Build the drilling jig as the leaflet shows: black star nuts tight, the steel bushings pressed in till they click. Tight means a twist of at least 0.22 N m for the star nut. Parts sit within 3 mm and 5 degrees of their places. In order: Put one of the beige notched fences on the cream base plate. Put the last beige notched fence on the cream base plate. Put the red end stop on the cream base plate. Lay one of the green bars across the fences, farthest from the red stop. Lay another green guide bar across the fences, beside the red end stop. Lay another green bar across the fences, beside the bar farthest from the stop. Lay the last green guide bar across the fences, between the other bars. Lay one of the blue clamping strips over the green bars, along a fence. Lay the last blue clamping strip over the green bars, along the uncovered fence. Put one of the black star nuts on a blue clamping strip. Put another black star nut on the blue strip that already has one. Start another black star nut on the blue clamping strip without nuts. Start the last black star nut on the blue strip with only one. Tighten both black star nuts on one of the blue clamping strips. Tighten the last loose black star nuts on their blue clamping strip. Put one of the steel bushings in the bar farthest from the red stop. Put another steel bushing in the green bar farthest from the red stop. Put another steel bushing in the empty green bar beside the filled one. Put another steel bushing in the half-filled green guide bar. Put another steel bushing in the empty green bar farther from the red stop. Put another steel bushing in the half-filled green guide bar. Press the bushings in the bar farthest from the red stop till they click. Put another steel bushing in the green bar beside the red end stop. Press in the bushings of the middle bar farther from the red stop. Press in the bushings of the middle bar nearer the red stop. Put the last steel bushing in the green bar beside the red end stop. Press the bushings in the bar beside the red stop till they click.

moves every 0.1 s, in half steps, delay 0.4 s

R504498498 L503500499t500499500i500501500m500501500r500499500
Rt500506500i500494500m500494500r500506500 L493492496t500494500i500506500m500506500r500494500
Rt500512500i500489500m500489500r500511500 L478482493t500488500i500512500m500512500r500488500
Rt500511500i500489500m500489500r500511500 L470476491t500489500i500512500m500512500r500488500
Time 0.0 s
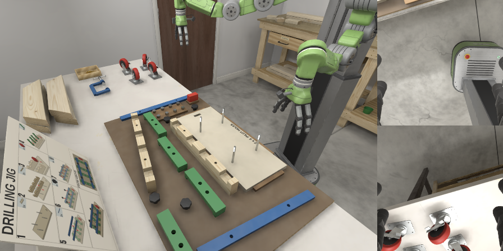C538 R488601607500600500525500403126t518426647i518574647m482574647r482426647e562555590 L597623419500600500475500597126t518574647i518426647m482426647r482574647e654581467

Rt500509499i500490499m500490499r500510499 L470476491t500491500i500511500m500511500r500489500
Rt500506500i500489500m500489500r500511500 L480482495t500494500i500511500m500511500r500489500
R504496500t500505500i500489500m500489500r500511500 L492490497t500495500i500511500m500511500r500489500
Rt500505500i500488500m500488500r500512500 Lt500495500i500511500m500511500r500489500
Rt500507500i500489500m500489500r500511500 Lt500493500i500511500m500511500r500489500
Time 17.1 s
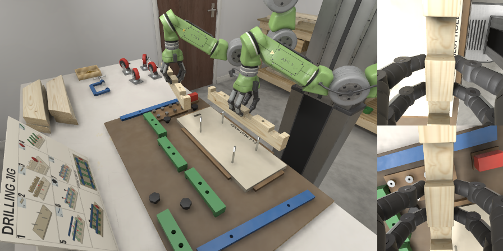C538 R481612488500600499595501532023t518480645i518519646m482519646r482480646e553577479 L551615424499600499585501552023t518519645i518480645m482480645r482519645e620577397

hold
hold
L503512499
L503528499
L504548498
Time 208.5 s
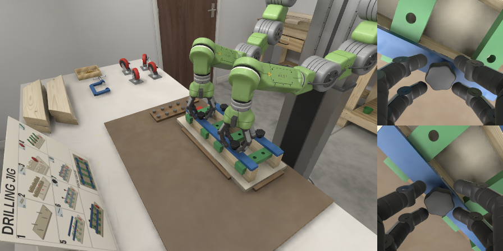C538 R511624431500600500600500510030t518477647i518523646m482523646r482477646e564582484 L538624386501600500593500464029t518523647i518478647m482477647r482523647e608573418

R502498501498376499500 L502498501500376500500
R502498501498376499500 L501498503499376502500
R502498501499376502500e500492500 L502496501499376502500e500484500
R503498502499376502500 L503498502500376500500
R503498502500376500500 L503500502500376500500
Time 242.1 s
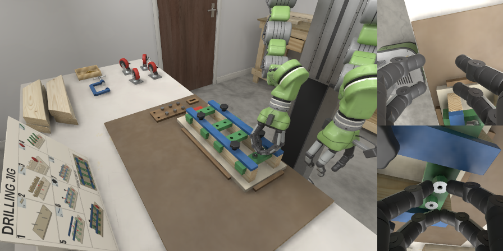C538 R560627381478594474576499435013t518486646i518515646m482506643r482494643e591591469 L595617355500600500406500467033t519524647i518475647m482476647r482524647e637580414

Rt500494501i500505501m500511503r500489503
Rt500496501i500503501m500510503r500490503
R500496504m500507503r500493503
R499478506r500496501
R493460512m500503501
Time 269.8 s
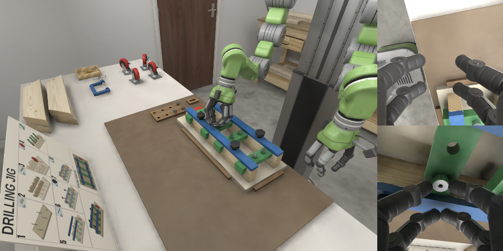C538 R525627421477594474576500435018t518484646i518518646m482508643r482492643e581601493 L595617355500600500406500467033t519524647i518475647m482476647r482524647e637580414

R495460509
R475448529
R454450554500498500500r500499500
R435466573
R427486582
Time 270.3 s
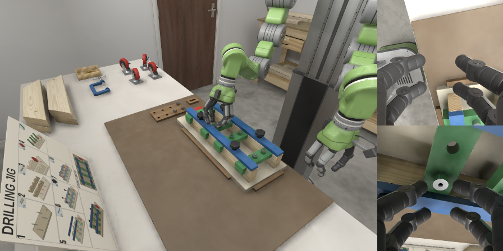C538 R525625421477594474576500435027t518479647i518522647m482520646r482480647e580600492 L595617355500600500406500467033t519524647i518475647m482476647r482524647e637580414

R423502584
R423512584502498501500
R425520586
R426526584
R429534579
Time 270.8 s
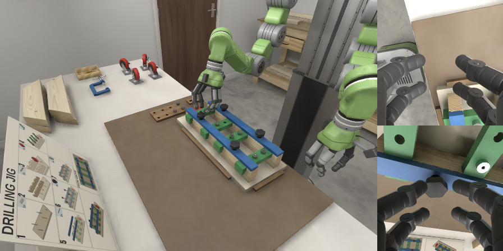C538 R510616436478594473576500435027t518479647i518522647m482521647r482479647e573598498 L595617355500600500406500467033t519524647i518475647m482476647r482524647e637580414

R433546576502498501500
R439560570
R444568562
R459568548499500502500
R472560535
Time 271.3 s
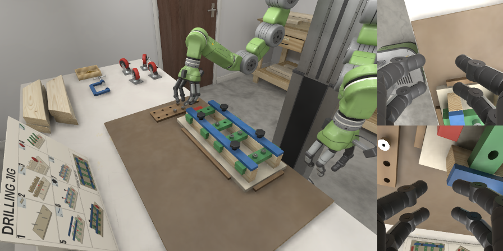C538 R491624457478594474577500437027t518479647i518522647m482521647r482479647e566598506 L595617355500600500406500467033t519524647i518475647m482476647r482524647e637580414

R487546518
R497530505
R503514499
hold
hold
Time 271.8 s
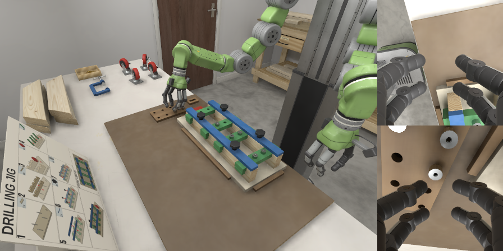C538 R479640470479594473578500438027t518479647i518522647m482521647r482479647e564600510 L595617355500600500406500467033t519524647i518475647m482476647r482524647e637580414

hold
R503498499500504500500t500503500i500497500m500497500r500503500
R503498499500506500500t500508500i500491500m500492500r500509500
R503498499500506500500t500503499i500495499m500496499r500505499
Rt500513495i500481492m500481492r500519492
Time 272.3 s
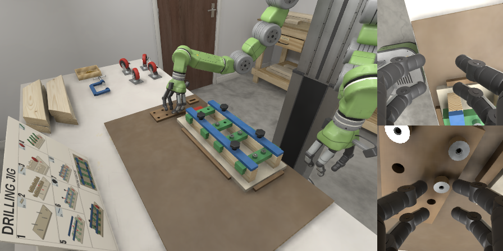C538 R479643470478594474578501437027t518479647i518522647m482521647r482479647e565601510 L595617355500600500406500467033t519524647i518475647m482476647r482524647e637580414

Rt500504500i500496500m500496500r500504500
Rt500498501i500502501
Rt500501500i500499500m500504503r500496503
R502494501t500513494i500479490m500485492r500516492
R502480501t500525487i500465480m500469480r500532480
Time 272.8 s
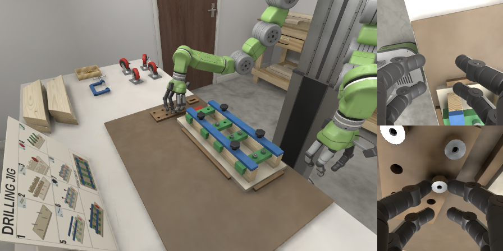C538 R479643470477594474576501435013t518485645i518514645m482509643r482491643e565601510 L595617355500600500406500467033t519524647i518475647m482476647r482524647e637580414

R504462500t500530482i500460472m500465474r500536473
R510450495i500461474m500468477r500532476
R521446485i500460473m500467477r500532476
R542442469r500532477
R561438453
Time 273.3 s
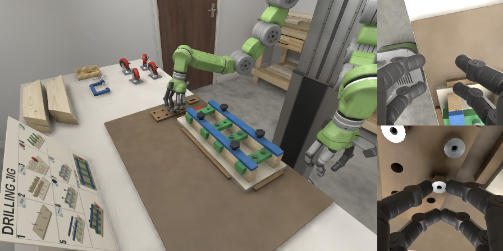C538 R479641470477594474576501435011t518486646i518513645m482505643r482495643e565600510 L595617355500600500406500467033t519524647i518475647m482476647r482524647e637580414

R575436442
R579440438
R581460435
R586480431
R590494428
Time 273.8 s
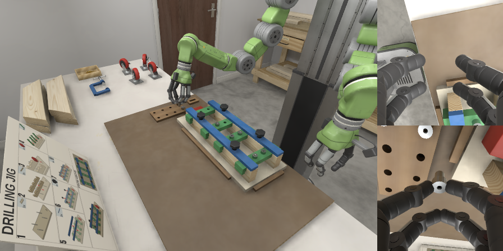C538 R489626462476594474575501434010t518487645i518513645m482505642r482496643e568599507 L595617355500600500406500467033t519524647i518475647m482476647r482524647e637580414

R592498429
R592500429
R591502431
R584504434
R576506441
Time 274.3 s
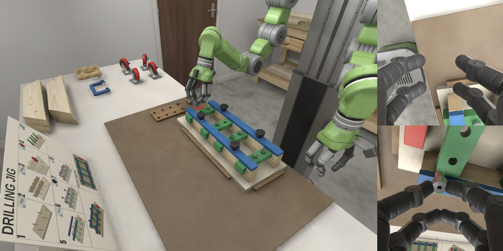C538 R510619444476594475575501434010t518487645i518513645m482505642r482496643e578600501 L595617355500600500406500467033t519524647i518475647m482476647r482524647e637580414

R552514461
R529522480
R510516495
hold
hold
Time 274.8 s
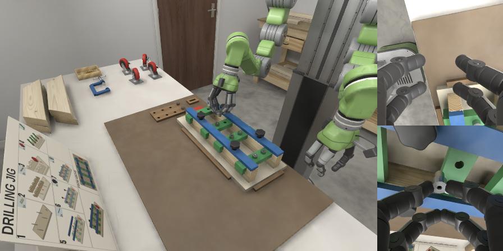C538 R532620427476594475575501434010t518487645i518513645m482505642r482496643e585602497 L595617355500600500406500467033t519524647i518475647m482476647r482524647e637580414

hold
R502502504498498499500
R501504505
R500506504498500499500
R500508504
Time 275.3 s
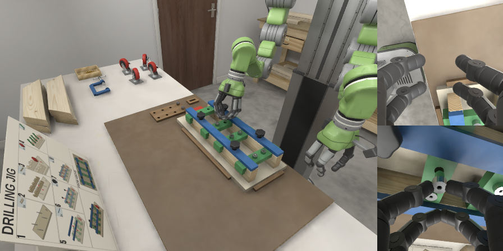C538 R534623425477594474576501435010t518487645i518513645m482505642r482496643e586602497 L595617355500600500406500467033t519524647i518475647m482476647r482524647e637580414

R501510503
R501512503
R501508503
hold
hold
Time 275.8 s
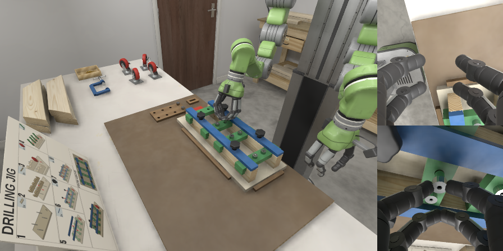C538 R534625426478594473576499435010t518487645i518513645m482505642r482496643e586603498 L595617355500600500406500467033t519524647i518475647m482476647r482524647e637580414

R501502503t500523489i500468482m500474484r500526484 L491500511500484500500t500497500i500503500m500503500r500497500
R501506503t500508497i500488496m500490496r500510496e500502500 L479502520500468500500t500495500i500505500m500505500r500495500e495486509
Rt500499500i500500501m500501500r500499500e498504499 L464502529500448500500t500495500i500505500m500505500r500495500
Rt500499500i500501500 L452504537500434500500t500495500i500505500m500505500r500495500
Rt500498499i500501499m500501499r500499499 L446506542500424500500t500495500i500505500m500505500r500495500
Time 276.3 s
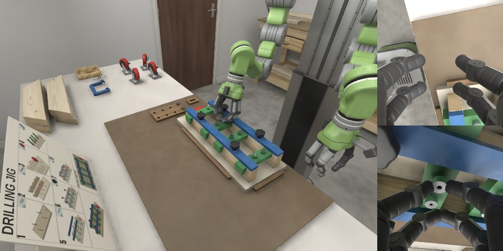C538 R534626426478594473576499435010t518487645i518513645m482505642r482496643e587604499 L595617355500600500406500466033t519524647i518475647m482476647r482524647e637580414

Ri500501499m500501500r500499500 L445506544500420500500t500495500i500505500m500505500r500495500
Rt500495500i500504500m500507501r500494501 L444506543500420500500t500495500i500505500m500505500r500495500
Rt500494501i500506500m500510502r500489502 L445506541499420502500t500495500i500505500m500505500r500495500e478494505
Rt500496501m500511502r500489502 L445506541499420502500t500495500i500505500m500505500r500495500e477502507
R502496501t500499501i500503500m500508502r500491502 L444506543500420500500t500495500i500505500m500505500r500495500e474502505
